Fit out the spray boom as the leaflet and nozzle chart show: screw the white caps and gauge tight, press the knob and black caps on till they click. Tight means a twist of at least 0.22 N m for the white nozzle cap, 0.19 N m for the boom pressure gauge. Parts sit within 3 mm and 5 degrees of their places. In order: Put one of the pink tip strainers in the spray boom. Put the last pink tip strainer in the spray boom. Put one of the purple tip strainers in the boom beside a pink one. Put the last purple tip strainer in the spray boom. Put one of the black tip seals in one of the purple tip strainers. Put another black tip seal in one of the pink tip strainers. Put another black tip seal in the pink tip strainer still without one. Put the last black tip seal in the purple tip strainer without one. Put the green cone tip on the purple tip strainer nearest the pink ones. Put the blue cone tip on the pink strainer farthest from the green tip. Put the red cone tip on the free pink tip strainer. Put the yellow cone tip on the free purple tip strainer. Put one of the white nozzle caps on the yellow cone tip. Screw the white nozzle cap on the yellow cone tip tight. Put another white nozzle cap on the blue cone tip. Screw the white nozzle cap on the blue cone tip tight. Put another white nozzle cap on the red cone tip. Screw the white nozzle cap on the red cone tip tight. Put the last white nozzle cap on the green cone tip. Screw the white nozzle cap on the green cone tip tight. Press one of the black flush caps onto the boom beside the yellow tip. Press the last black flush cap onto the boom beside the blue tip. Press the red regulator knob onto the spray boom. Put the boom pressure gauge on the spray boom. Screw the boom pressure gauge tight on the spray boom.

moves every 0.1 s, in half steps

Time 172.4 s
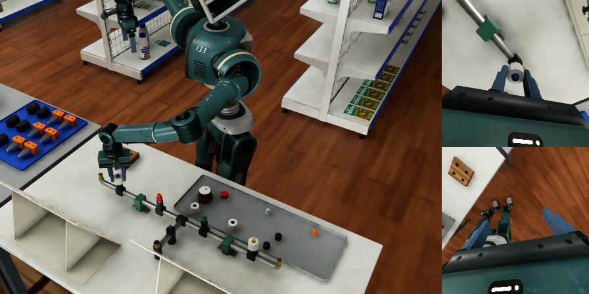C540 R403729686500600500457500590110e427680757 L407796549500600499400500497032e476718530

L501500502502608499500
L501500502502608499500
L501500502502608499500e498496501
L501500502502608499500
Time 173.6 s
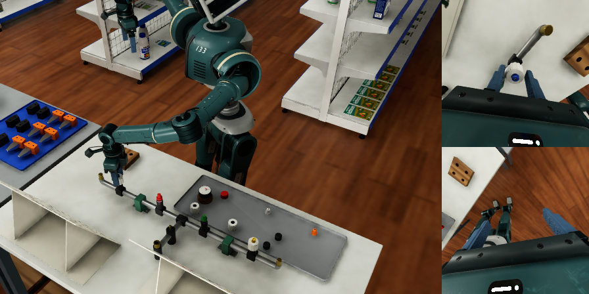C540 R403729686500600500457500590110e427680757 L407796549500600500509500600042e476719530

hold
hold
L500500500500454500500
L500500500499410498500
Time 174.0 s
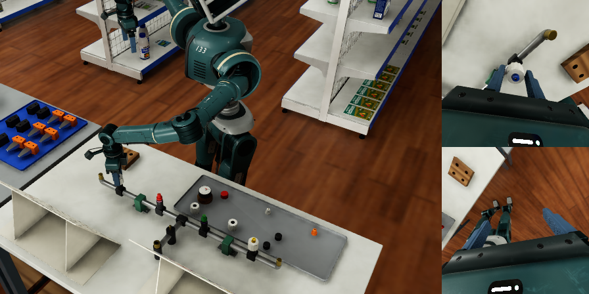C540 R403729686500600500457500590110e427680756 L407796549500600500486500599042e476719530

L500500500499394498500e498494501
L500500500500394500500
L501500502500392500500
L500498500500390500500
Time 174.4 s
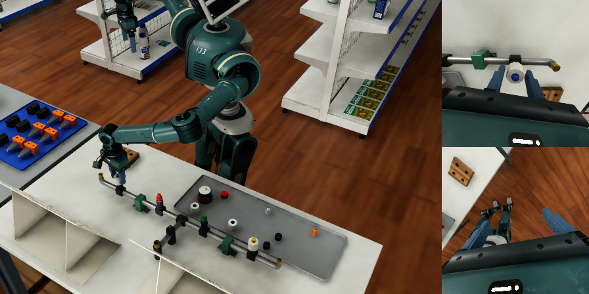C540 R403729686500600500457500590110e427681756 L407796549500600500420500559042e476718530

L500500500499390498500
L500500500499392498500
L500500500500394500500
L500500500500392500500e502494499
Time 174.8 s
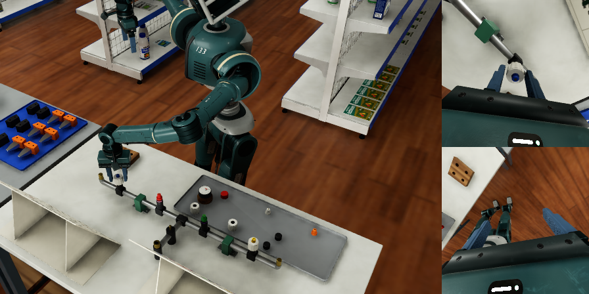C540 R403729686500600500457500590110e427681756 L407796549500600500401500484042e476719530

L500500500500392500500
L498500501500392500500
L500500500500392500500
L500500500500392500500
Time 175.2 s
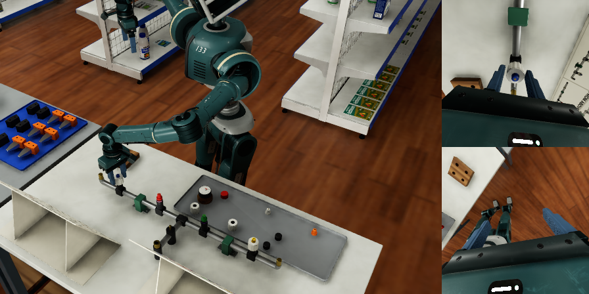C540 R403729686500600500457500590110e427681756 L407796549500600500443500418042e476718530

L500500500499392498500
L500500500499390498500e499496502
L500500500500390500500
L500502500500392500500
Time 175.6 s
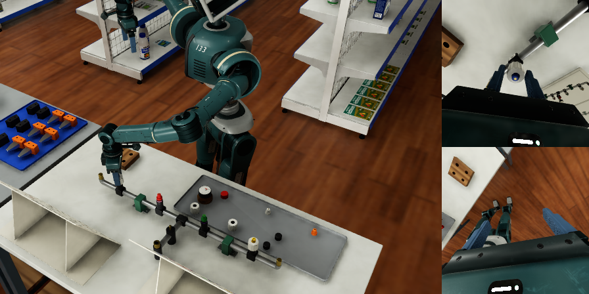C540 R403729686500600500457500590110e427680757 L407796549500600500520500402042e475718531

L502502499500392500500
L500498500500392500500
L500498500499392498500e498494501
L500500500501392498500
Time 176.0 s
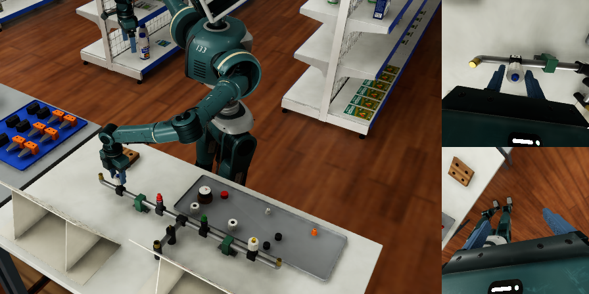C540 R403729686500600500457500590110e427680757 L407796549500600500584500446042e476718530

L500500500500392500500
L500500500500398500500
L500500500500436500500
L500500500500476500500
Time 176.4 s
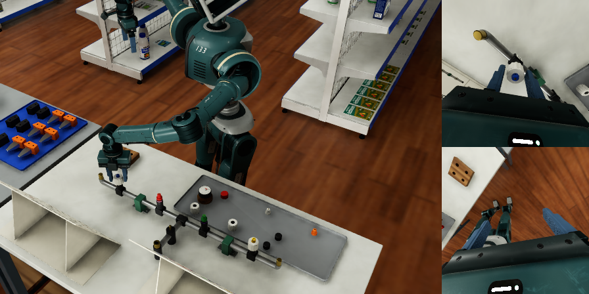C540 R403729686500600500457500590110e427680756 L407796549500600500600500502042e476719530

hold
L500500500500500500479
hold
hold
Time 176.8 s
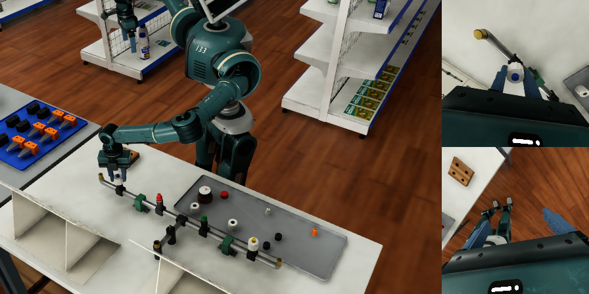C540 R403729686500600500457500590110e427680757 L407796549500600500600500502033e476719530

hold
L500500500500508500500
L500500500500546500500
L500500500500586500500
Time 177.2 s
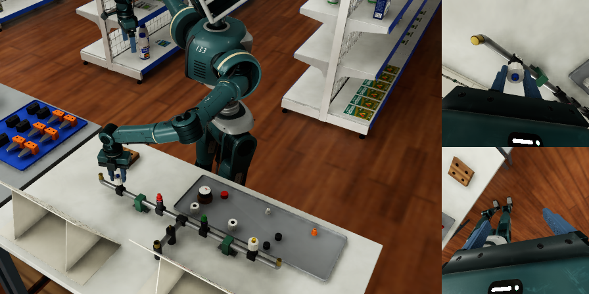C540 R403729686500600500457500590110e427680757 L407796549500600500599500489033e476719530

L500500500500604500500
L500500500500608500500e498494501
L500502500501610502500
L500502500501608502500
